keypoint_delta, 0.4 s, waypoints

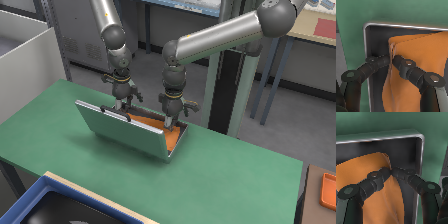R -144 756 837, 0 100 -1, 44 1 90, 0, tips 0 -11 144, 23 84 142, 0 6 144, -23 84 142. L 37 756 756, 1 100 0, -43 0 -90, 1, tips 0 10 144, 23 -83 142, 0 -9 145, -23 -91 138. Base. Camera 799, 2 67 74, 100 -3 0

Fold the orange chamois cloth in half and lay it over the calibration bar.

R500500500493500485508500515t500492501i500519487m500511503r500519487 L500501501492499482508499517t500509501i500481487m500489503r500489491 B500500500
